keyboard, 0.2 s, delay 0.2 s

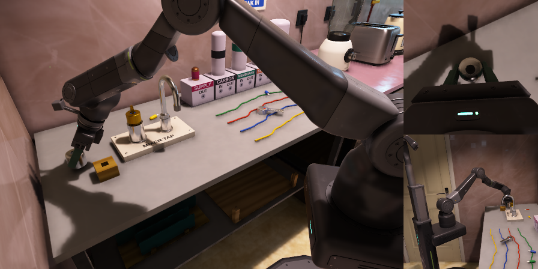R -392 443 584, -53 84 -13, -24 0 97, 52. Camera 485, -2 54 84, 100 3 0

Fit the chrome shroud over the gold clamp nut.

> d26 r36 w20 e13 x10
